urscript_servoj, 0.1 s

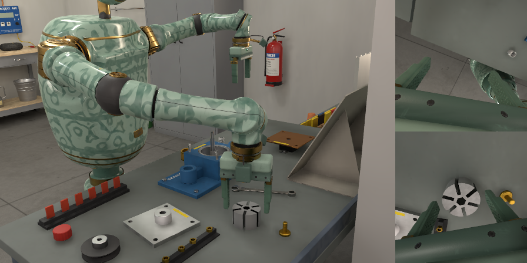R joints 87 33 -90 50 -122 95 -106, 617 -330 47, 0 0 -100, 100 8 0, 82. L joints 124 71 -110 113 136 -112 68, 420 362 212, 0 0 -100, -17 -99 0, 103. Torso joints 331. Base. Camera 822 -1116 491, -36 88 -31, 93 36 -4
servoj([1.5123, 0.5731, -1.5768, 0.8708, -2.1238, 1.6661, -1.8530]) # right
rq_move(65) # right
servoj([2.1573, 1.2404, -1.9175, 1.9788, 2.3756, -1.9527, 1.1840]) # left
rq_move(15) # left
set_torso([0.331])
set_base([0.000, 0.000, 0.0000])

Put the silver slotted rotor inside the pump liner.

servoj([1.5091, 0.5720, -1.5763, 0.8697, -2.1242, 1.6616, -1.8511]) # right
set_base([0.000, 0.000, 0.0001])
